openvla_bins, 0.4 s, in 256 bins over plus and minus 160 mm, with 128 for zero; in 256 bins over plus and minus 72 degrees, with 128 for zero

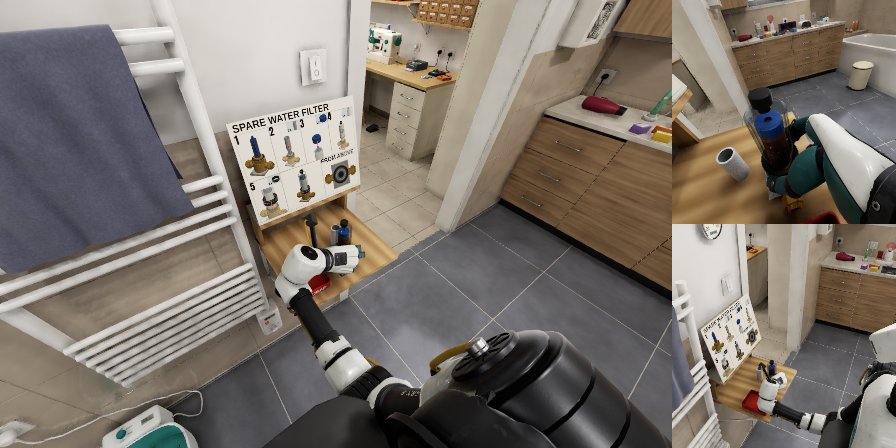R 22 82 805, -2 3 100, 100 -1 2, 54, tips 16 12 125, 23 80 125, 6 81 125, -10 40 59, -21 40 54. Base. Head -35 43. Camera 684, 1 -72 -69

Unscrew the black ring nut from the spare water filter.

130 127 128 129 75 78 102 128 128 128 128 128 128 128 128 128 128 129 127 128 129 126 128 128 128 128 128
